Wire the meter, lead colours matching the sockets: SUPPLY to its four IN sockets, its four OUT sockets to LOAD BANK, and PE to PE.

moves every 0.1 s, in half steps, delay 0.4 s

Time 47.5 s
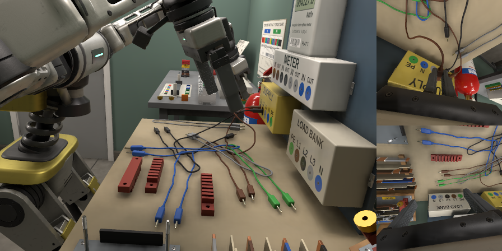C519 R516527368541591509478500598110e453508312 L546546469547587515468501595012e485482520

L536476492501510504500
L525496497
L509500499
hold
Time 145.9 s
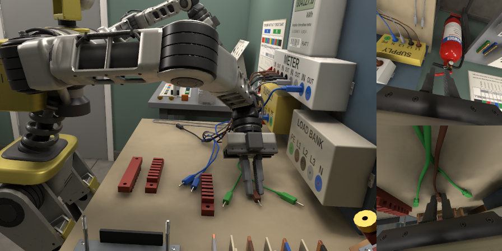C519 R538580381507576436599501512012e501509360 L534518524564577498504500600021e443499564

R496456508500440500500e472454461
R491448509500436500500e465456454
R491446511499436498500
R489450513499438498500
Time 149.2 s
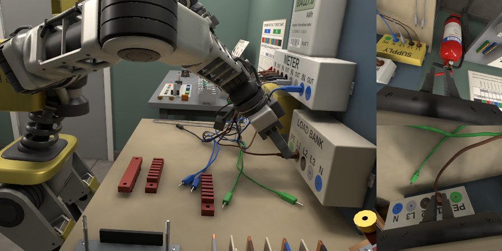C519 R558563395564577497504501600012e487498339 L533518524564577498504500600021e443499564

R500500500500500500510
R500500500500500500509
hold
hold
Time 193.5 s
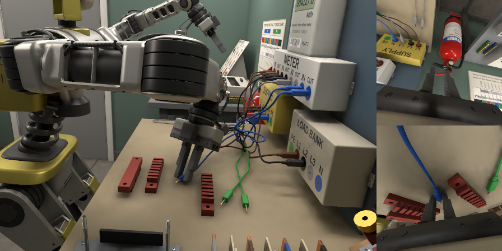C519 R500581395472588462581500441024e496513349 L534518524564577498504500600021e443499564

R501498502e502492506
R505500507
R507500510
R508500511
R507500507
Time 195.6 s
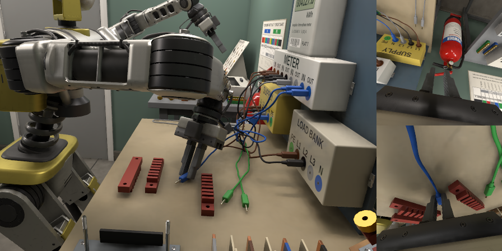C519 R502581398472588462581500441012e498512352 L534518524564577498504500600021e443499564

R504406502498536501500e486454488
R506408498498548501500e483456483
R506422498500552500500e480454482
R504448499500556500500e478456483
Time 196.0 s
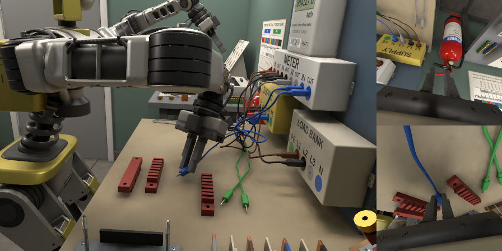C519 R502575398472588463580500440012e497510351 L534518524564577498504500600021e443499564

R503470500500560500500e481476479
R504480502500564500500e480492472
R504482502500564500500e479496471
R504482502500562500500e475494469
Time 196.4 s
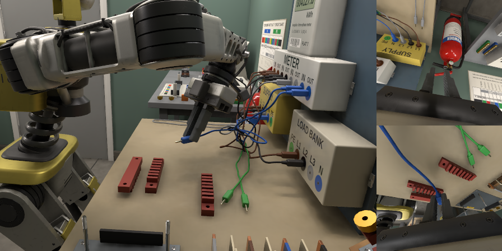C519 R503557398463588471561500421012e494500348 L534518524564577498504500600021e443499564

R504480502500562500500
R506480501500564500500
R507482500500564500500
R510482500500562500500
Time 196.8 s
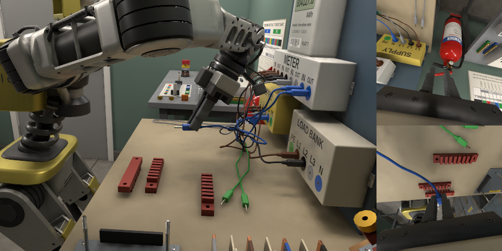C519 R504550398454588494513500401012e489496342 L534518524564577498504500600021e443499564

R512482499500562500500
R512484496500564500500
R513486494500564500500
R513488494500562500500e460498467
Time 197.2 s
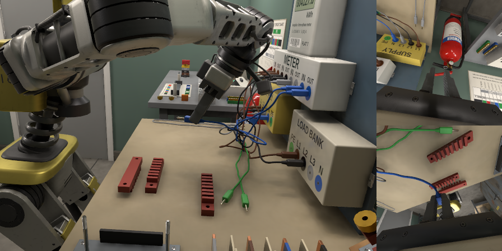C519 R505546398456588516466500406012e483496335 L534518524564577498504500600021e443499564

R514490492500562500500e459498470
R516490491500564500500e460504472
R516492488500564500500e459506473
R518492484500564500500e461504476
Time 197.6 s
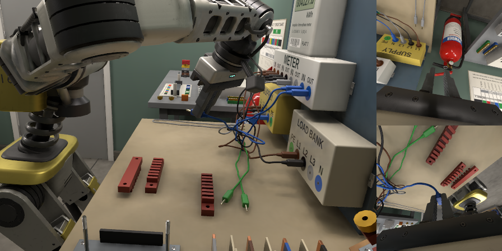C519 R508542398469588535426500432012e475497327 L534518524564577498504500600021e443499564

R521494481500562500500e462506478
R521498475500562500500
R522502472500564500500
R522504469498564501500
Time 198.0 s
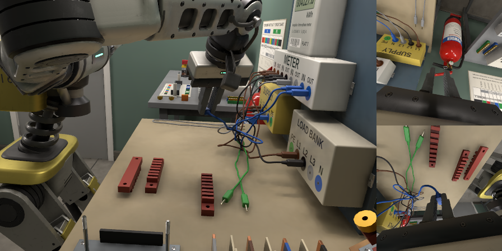C519 R511540396488588546403501474012e466497321 L534518524564577498504500600021e443499564

R525508465498564501500
R525510465500564500500
R525510465500564500500e479502491
R525512465500564500500
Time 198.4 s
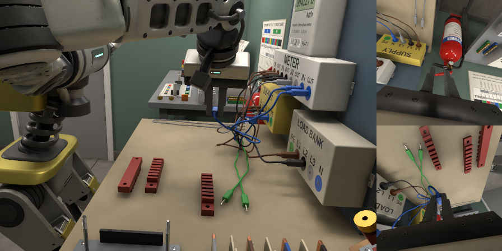C519 R516540391511588546402501521012e458500316 L534518524564577498504500600021e443499564

R526514464500564500500
R534526459500564500500
R543538453498562501500
R553554447498564501500
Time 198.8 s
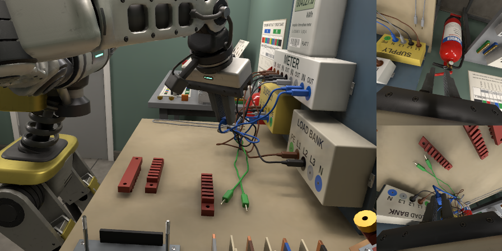C519 R521542384531588536423500564012e453502314 L534518524564577498504500600021e443499564

R562564449500562500500
R569562459500552497500e547508518
R571552472499538496500e553508523
R564538484500522497500e547500525
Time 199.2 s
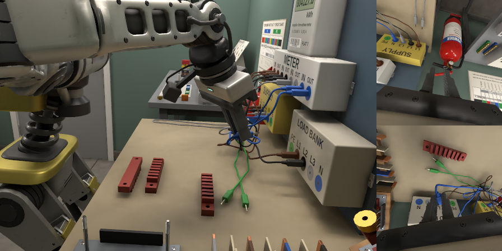C519 R529547375544588518461500592012e454502314 L534518524564577498504500600021e443499564

R551524493500510497500
R529512496
hold
hold
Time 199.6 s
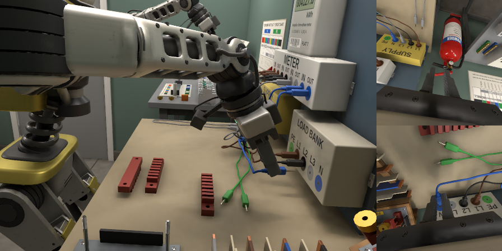C519 R543560366548588500499500600012e464503318 L534518524564577498504500600021e443499564

hold
R504500499
R508500497500500503500
R512500496
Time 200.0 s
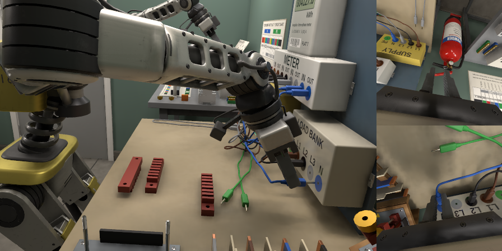C519 R550563365549587498504500600012e469502321 L534518524564577498504500600021e443499564

R516500498
R523500498
R529500499
R538500498
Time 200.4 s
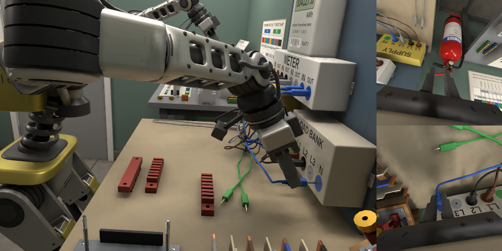C519 R551563365548587498504500600012e469502321 L534518524564577498504500600021e443499564

R538500498
R532502497
hold
R530502498 L507504500
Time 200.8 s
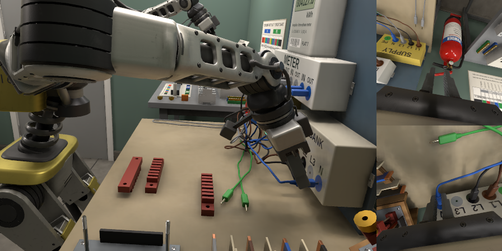C519 R555563365547588498504500600012e472502323 L534518524564577498504500600021e443499564

hold
hold
R516502498
R502502499
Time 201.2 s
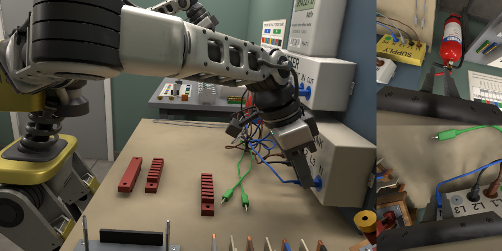C519 R556563365545589498504500600012e474502325 L533518524564577498504500600021e443499564

R500502500
R500500500
hold
R500500500500500497510 L502500496499500498496
R500500500500500497509 L503506476
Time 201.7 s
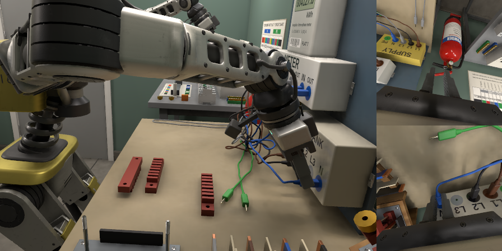C519 R556563365547588498504500600012e473502324 L534518524564577498504500600021e443499564

R497498500 L505512452500502500494
R483484500e488490494 L511520429
R464468501e472486485 L514530416500504500496
R438466502 L513548418500506500500
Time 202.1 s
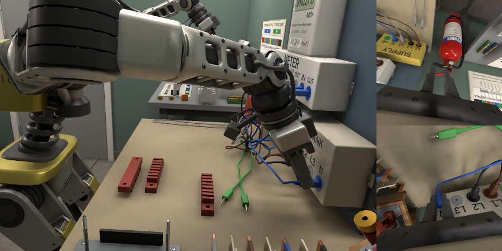C519 R556563365548588498504500600022e473502323 L535518524564577498504500600017e443499564

R416472503 L511564429
R406474503 L510578449500504500500e534500486
R409470503 L507590468500506500500e526512492
R435446502499500498500 L504596485e519524499
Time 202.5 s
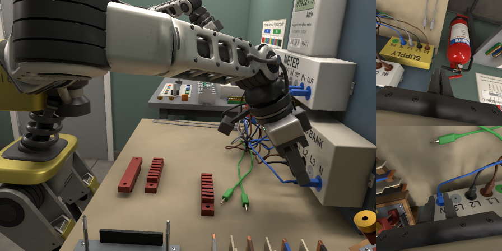C519 R552560365549587498504500600021e469501322 L537522510564577497506500600003e450495560

R466420500499500496500 L504598495e517532503
R486406498501500494500 L504598499500504500500e515536504
R497400495500500493500 L506598498e517534503
R502400489498500487500 L513594498500502500500e525534494
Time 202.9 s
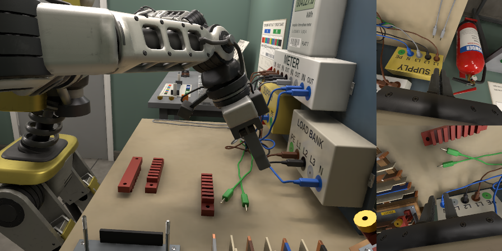C519 R533553365549587498504500600021e456504314 L539539498564577495509499600003e458495557

R503408483499500481500 L522582497500502500500e529528489
R501432474500500483500 L529552496e528516485
R500458473500500486500 L537522496e526504484
R499482481499500491500 L525506497e516498488
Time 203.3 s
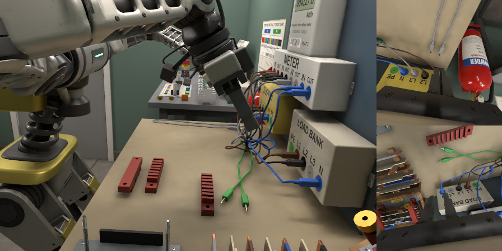C519 R529534365553585498504500600021e452501313 L540561497564577493511500599003e462502557

hold
R500500500
hold
L500502500500502500518
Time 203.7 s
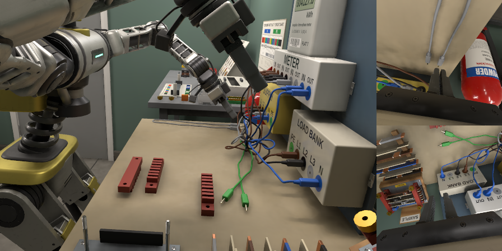C519 R529519360563577498504500600021e448502312 L546573496564577493512500599003e468506553

L496508501500504500500
L492518503500506500500
L496524501
L500528500
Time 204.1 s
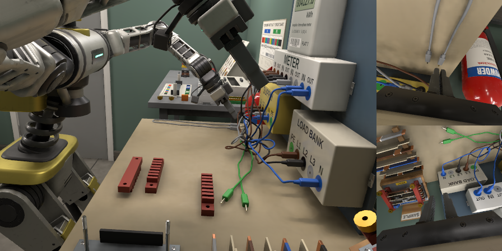C519 R529518359564576497504500600021e447503312 L547573496564577492512500599003e469506553

L500526500
L500518500
L499510498
hold
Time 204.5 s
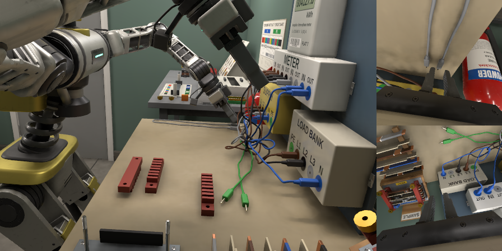C519 R529518359564576497504500600021e447503312 L546576497563577490515500599021e469507553

L500500500
L500500500500502500479
hold
hold
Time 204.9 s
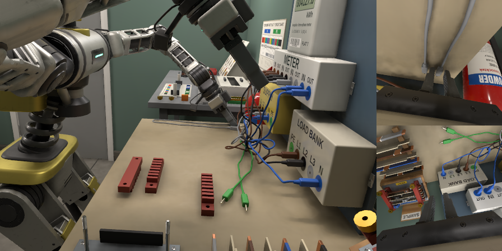C519 R529518359564577497504500600021e447502312 L546580496563577490515500599021e469510553

hold
hold
hold
L478488503
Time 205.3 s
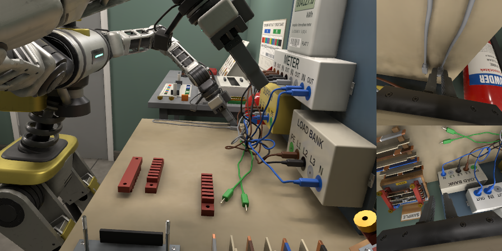C519 R529518359564577497504500600021e447502312 L546580496563577490516500599012e469510553

L454472508500498500500
L443446506e454480525
L446426499
L460410492500498500500
L474400487
L480398485500498500500
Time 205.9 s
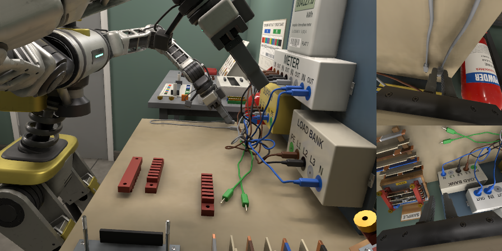C519 R529518359564577497504500600021e447503312 L540576497564577490515500599012e465509556

L480398482500498500500e488456494
L482398481500496500500e494450487
L484400474
L486410459501498502500
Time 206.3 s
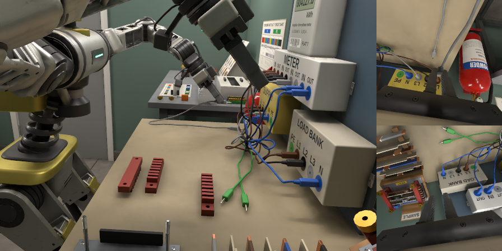C519 R529518359564577497504500600021e447503312 L532556496564576491514500599012e457503559

L488424438501498502500
L494446419500496500500e543436440
L499470405e553438426
L503486397499498498500e557448418
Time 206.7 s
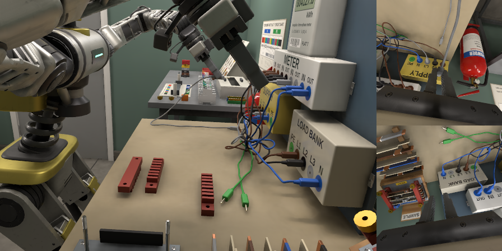C519 R529518359564577497504500600021e447502312 L528534491564576492512500599012e455494557

L504496394497498500500e557458411
L504502394498498501500e552464404
L504500394500498500500e547470400
L505500396e539478399
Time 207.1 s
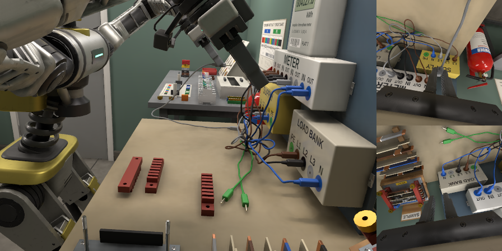C519 R529518359564576497504500600021e447502312 L526524472564577494510499600012e464480545

L505500396499498498500e532486399
L508500397499498498500e528492397
L514500399500498500500e523500398
L537504410500498500500e522512406
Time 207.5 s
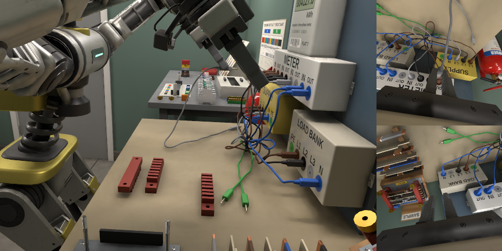C519 R529518359564577497504500600021e447502312 L527524452564577495508500600012e476472524

L562506424500498500500e523524418
L583510444499498498500e524534434
L591510462499498498500e523540447
L577510480e519536465
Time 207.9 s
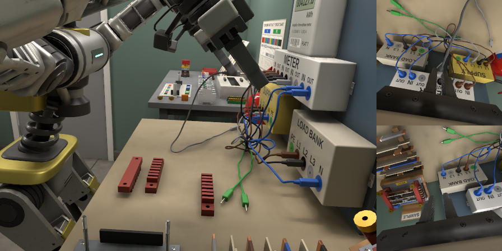C519 R529518359564577497504500600021e447502312 L530524427564577497505499600012e482470501

L556510492e512526479
L532506500
hold
hold
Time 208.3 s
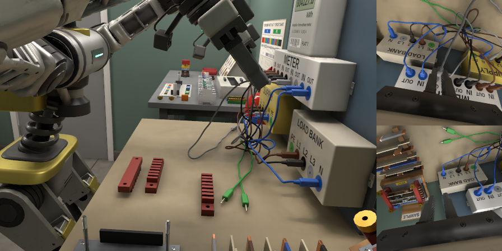C519 R529518359564577497504500600021e447502312 L547526415564577498503500600012e487477485

hold
hold
L506500501
L511500502
L514500500
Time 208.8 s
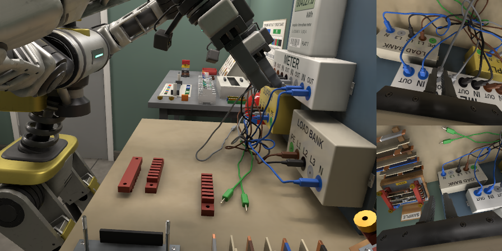C519 R529518359564577497504500600021e447502312 L553528415564577498504500600012e489481482

L516500498
L522500499
L530500501
L536500499
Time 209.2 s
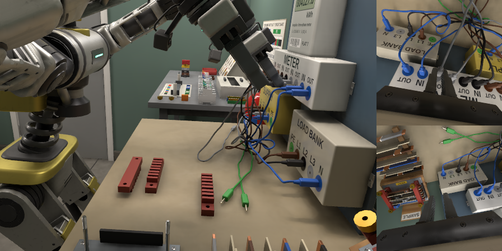C519 R529518359564577497504500600021e447502312 L554527415564577498504500600012e489481482

L539500499
L534500500
L528500502
hold
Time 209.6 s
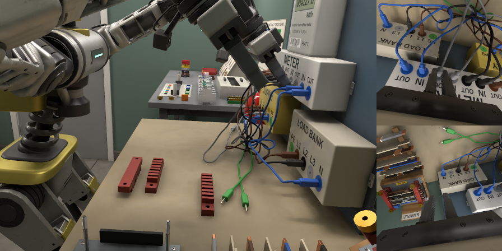C519 R528518359564576497504500600021e447502312 L558528415563577498504500600012e490483480

hold
L513500501
L500500503
L497500502
hold
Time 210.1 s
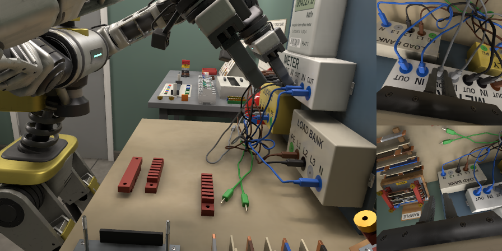C519 R528518359565576497504500600021e447502312 L559528415562578498504499600012e490485478

hold
L498498501500498500510
hold
L497500500500500500500
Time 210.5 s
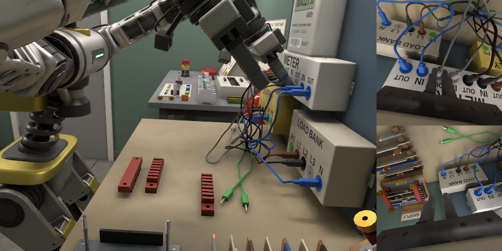C519 R529518359564577497504500600021e447503312 L559528415564577497504500600012e491484480

hold
L496498501
L480480502e490478507
L461462511e482462520
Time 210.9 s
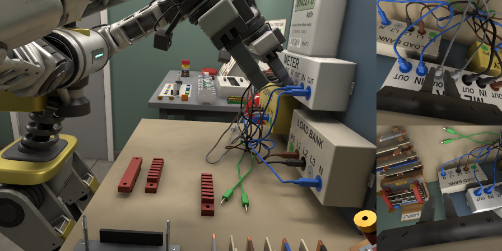C519 R529518359564576497504500600021e447502312 L559527415564577498503500600022e490484480

L447460540e481456553
R499500506500500500497 L444468569e481458584
R499500530500496500500 L448476589e477464599
R497500558500492503500 L452484598e475474603
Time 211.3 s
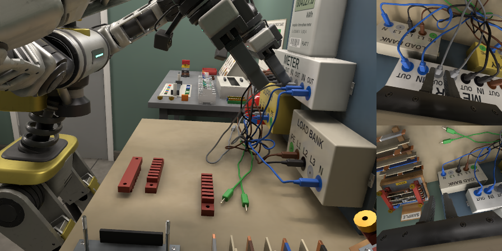C519 R529518359564577497504500600021e447502312 L557526415564577498504500600022e490482481

R494502585501488504500 L462490603e472486606
R492502603501484504494 L473494607e468498604
R493504611501484504500 L483500610e467508602
R492502613501484504497 L490502610e464516599
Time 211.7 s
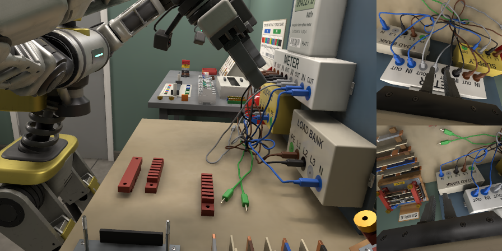C519 R528518363564577499502500600018e448501312 L544518430565576497504500600022e485473497

R491502612501484504500 L493502611e459522595
R493504611500484503500 L493502611e454528591
R493504611498484504500 L494502609e451532586
R493506611499482506500 L494502609e446538580
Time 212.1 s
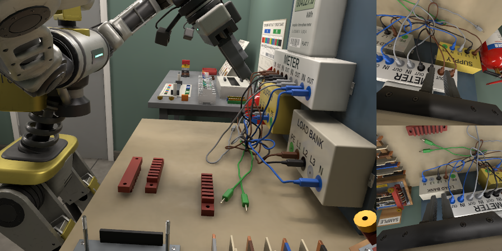C519 R527519386561579506491500600008e458491319 L539517454565576497504500600022e478472520

R495506611501482504500 L494502609e444542574
R497510610501482504503 L493500608e441546569
R500512610500482503503 L493500611e441546559
R501514609498480504503 L493504611e441550552
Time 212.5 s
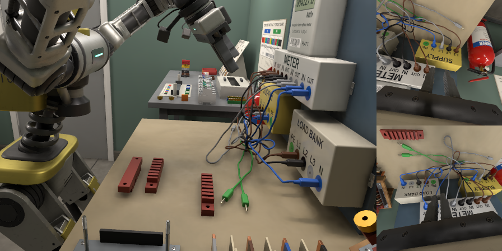C519 R525520410558581512479501598008e470479333 L537518478564576497504500600022e468478540

R501516609498480504496 L493502608e442548543
R503518608501480504500 L494500602
R504518610501480504500 L496500584
R504518610498478504500e528512591 L496502560
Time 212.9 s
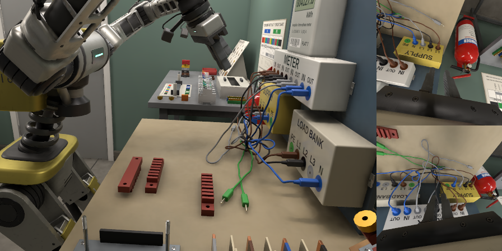C519 R525522434553583519466501594011e481473351 L536518502564577497504500600022e455488555

R505524607498476504500e522518590 L498502531
R506534601498474504500e521530585
R509554589498478501500
R513572574500484500500
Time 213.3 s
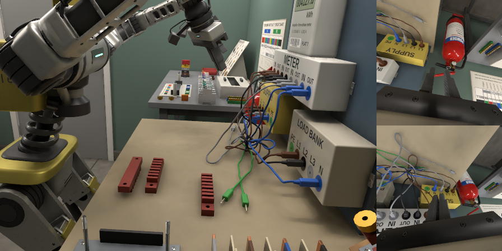C519 R525526459546585525452500588003e489474371 L534518522564577497504500600022e444498563

R516590550500490500500
R518600529502492499500e519552531
R520606515502490499500e518552519
R524604510500490500500e519558516
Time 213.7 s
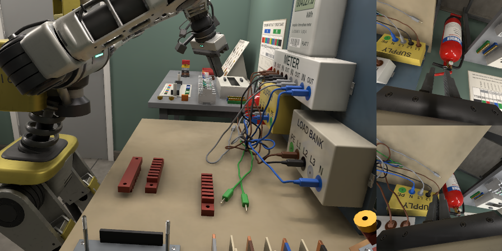C519 R527535480539587531438500578003e494480390 L534518524564577498504500600022e442500564

R544592510500492500500e517564517
R561576510e512564521
R560552509e506552523
R550530504
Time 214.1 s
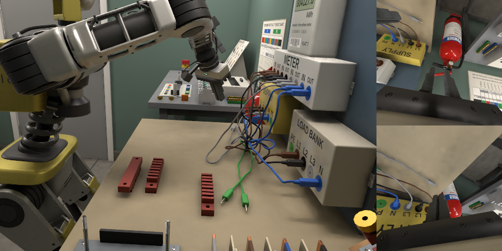C519 R530557486537587534432500573003e498491398 L534518524564577498504500600022e442500564

R528512502
hold
hold
hold
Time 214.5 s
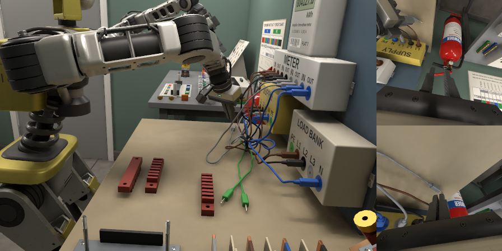C519 R542572489536587535430500572003e501505403 L534518524564577498504500600022e442500564

hold
R499510498500504500531
R496522498500508500500
R496528501500506500500
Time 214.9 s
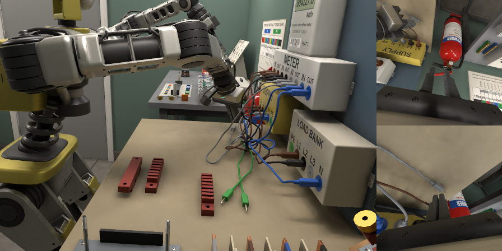C519 R544573489536587535430500572003e501507404 L534518524564577498504500600022e442500564

R498528501
R500524500
R500520500
R500512500
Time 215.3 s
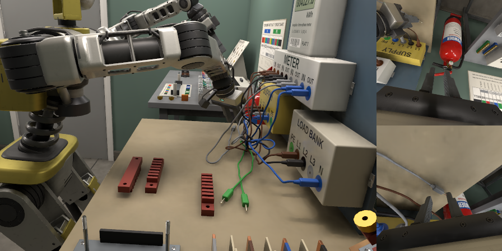C519 R544576488537587533433500574034e501508404 L534518524564577498504500600022e442500564

hold
hold
R500498500500500500466
hold
